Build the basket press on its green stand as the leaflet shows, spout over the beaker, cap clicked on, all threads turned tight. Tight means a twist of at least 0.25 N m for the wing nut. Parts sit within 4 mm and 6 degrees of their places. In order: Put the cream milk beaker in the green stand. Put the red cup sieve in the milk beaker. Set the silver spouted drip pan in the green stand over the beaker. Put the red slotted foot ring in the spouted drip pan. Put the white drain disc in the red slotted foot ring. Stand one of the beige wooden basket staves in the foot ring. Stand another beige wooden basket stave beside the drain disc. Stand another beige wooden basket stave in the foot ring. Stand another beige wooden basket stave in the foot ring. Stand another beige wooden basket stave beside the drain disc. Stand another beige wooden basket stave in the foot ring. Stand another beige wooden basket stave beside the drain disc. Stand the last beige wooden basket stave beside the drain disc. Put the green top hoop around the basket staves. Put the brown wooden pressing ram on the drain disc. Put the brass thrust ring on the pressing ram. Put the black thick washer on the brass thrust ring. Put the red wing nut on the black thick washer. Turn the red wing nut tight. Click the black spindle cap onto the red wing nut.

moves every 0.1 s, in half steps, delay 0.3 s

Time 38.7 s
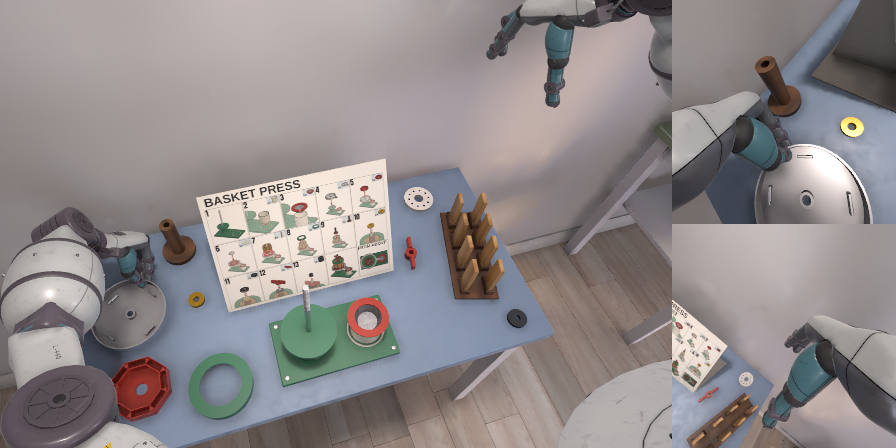C556 R587623410500600500452500588119t521486652i530630654m506630655e687639364 L395748371506594465472468409000t521453653i529436654m507433654e426649272

L535460466497564500500
L538454464497564500500
L541450461496564501500
L542446460496562501500e488458481
L544442459496562501500e489456478
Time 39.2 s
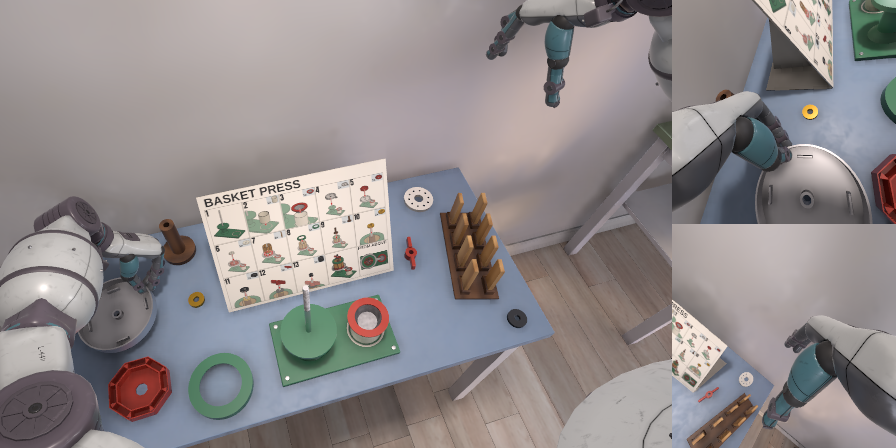C556 R587623411500600500452500588119t521486652i530630654m506630655e687639364 L402739363486594469428468439000t521453653i529436654m507434654e423642267

L547438459497564500500e488456471
L550436457498564501500e487456473
L553432454497564502500e489454468
L556428452497564502500e490454470
L559424452497562502500e491454469
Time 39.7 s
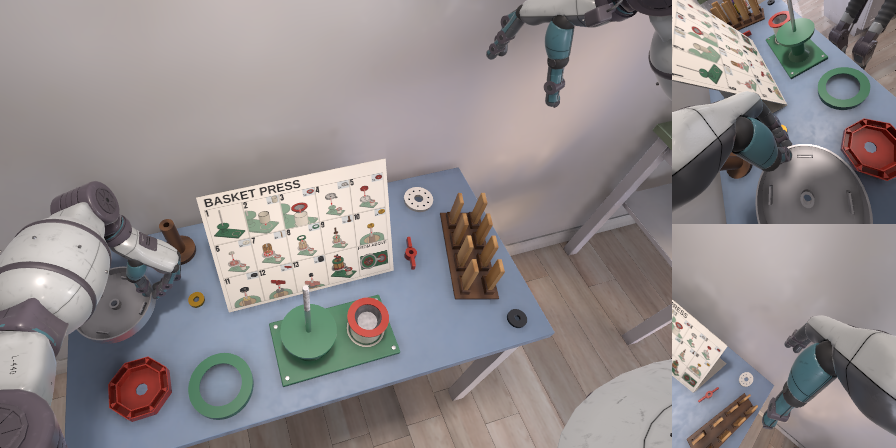C556 R587623411500600500452500588119t521486652i530630654m506630655e687639364 L413725353471594482406468489000t521453653i529436654m507433654e419632259

L564424451496562501500e493454468
L566420452497562500500t505472488i500516493e494456469
L566420452498560501500e495458471
L568418453500556503500e498456471
L571422451498554501500e499458473
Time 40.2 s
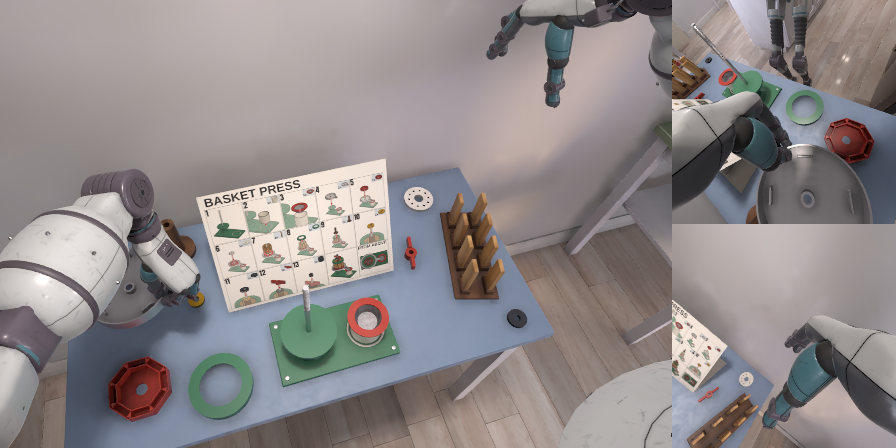C556 R587623410500600500452500588119t521486652i530630654m506630655e687639364 L428706342464593500415468542000t521453653i529436654m507433654e416620249

L572424453498554501500e501462479
L572426455498552501500e503464480
L576428457498548501500e505464486
L577430456498546501500e506462488
L581432458501544502500
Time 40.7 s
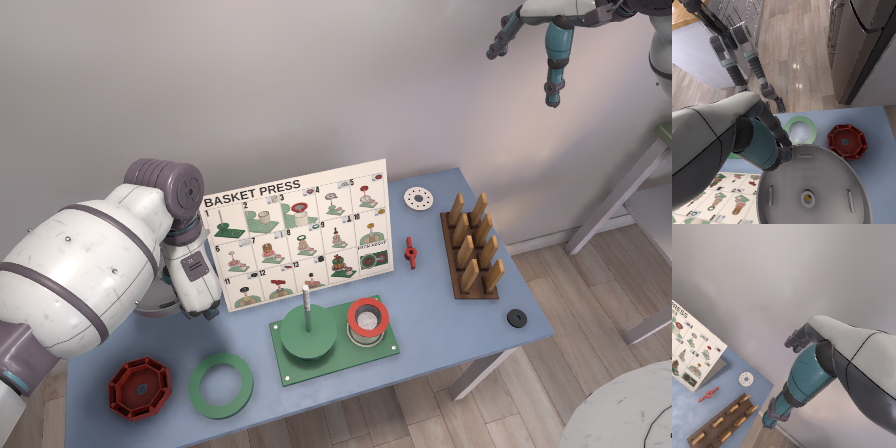C556 R587623410500600500452500588119t521486652i530630654m506630655e687639364 L446686330469593518447467578000t522453653i529436654m507434654e416610242

L584440458501544502500
L591448461500542500500
L596460464500538500500e516468521
L577474472500528500500e516470521
L540486487
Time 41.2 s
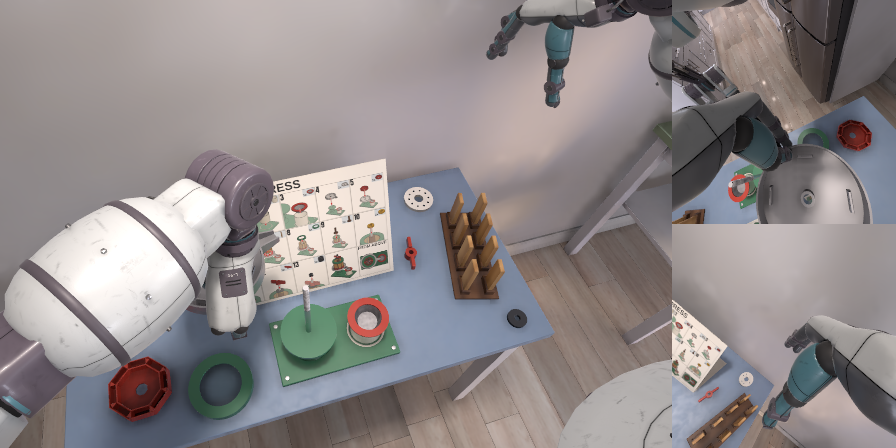C556 R587623410500600500452500588119t521486652i530630654m506630655e687639364 L467669320478593529484467593000t522453653i529436654m507434654e418602241

hold
L497500500502500499500
hold
hold
L537504492503508500500
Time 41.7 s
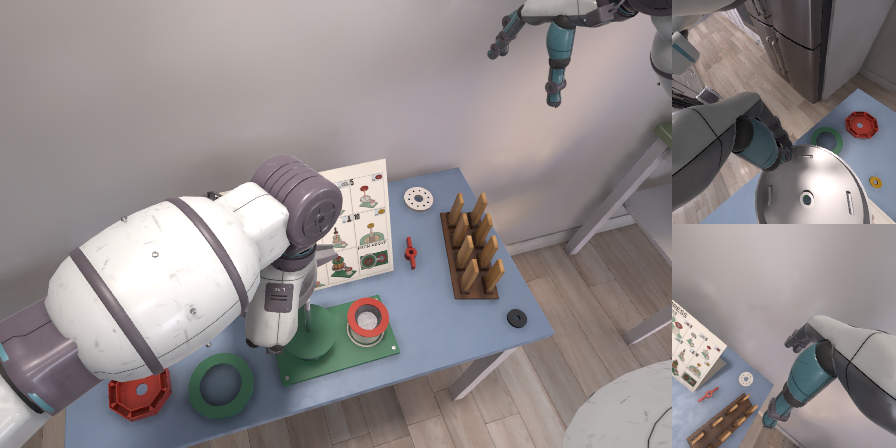C556 R587623410500600500452500588119t521486652i530630654m506630655e687639364 L480665315483593531499468595000t521453653i529436654m507434654e420598244

L570514487503514500500
L574526489503512500500e521492547
L555530496e518496539
L528520497502502499500
L508506497
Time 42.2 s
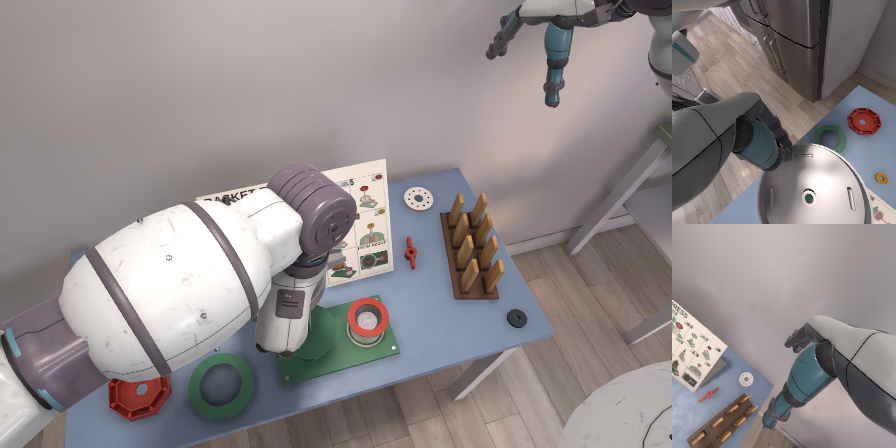C556 R587623410500600500452500588119t521486652i530630654m506630655e687639364 L489668314485593533505468595000t522453653i529436654m507434654e422597251

hold
hold
L500500497509504498500
L502502496516508498500
L502506493516508498500
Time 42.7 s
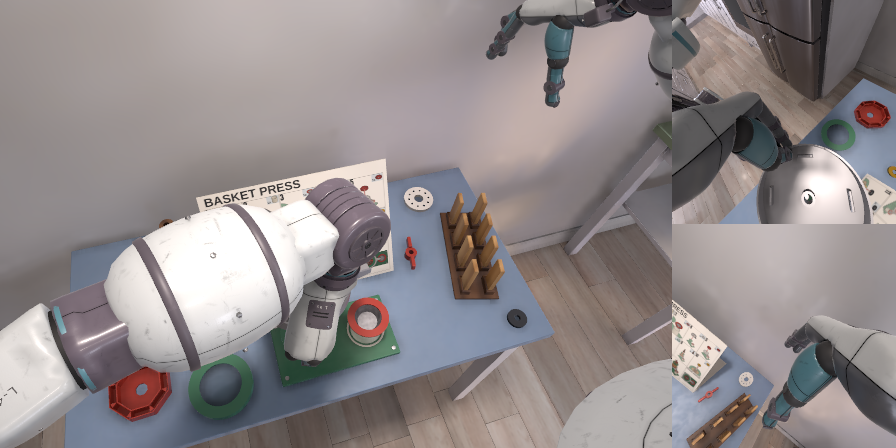C556 R587623410500600500452500588119t521486652i530630654m506630655e687639364 L494671313485593533506468594000t522453653i529436654m507434654e423598254

L500508493512506499500
L499506496506504498500
hold
hold
hold
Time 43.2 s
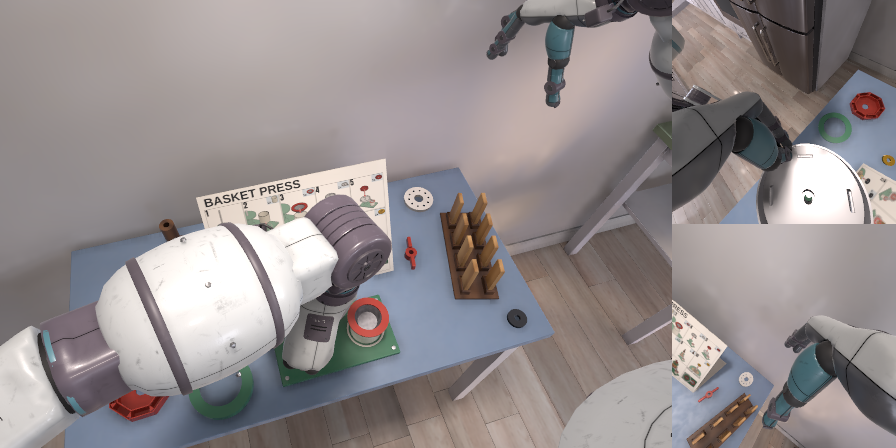C556 R587623410500600500452500588119t521486652i530630654m506630655e687639364 L494673312488590542511460591000t522453653i529436654m507434654e421600249

L502502499
L502504499
L502510499t505471488m500509496
L500512500
L500514500
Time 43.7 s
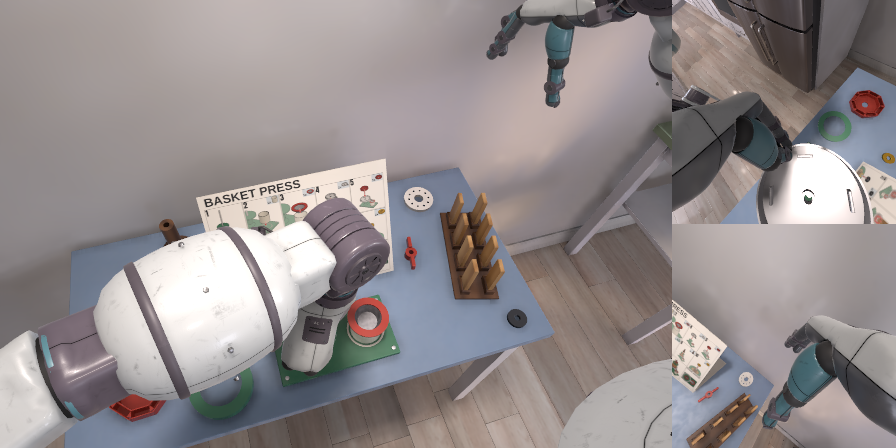C556 R587623410500600500452500588119t521486652i530630654m506630655e687639364 L495674313489590542511460591000t522453653i529436654m507434654e421600249

L500516500
L500526500e500508503
L502538499e499512506
L502556499e497524510
L500570500e495540514
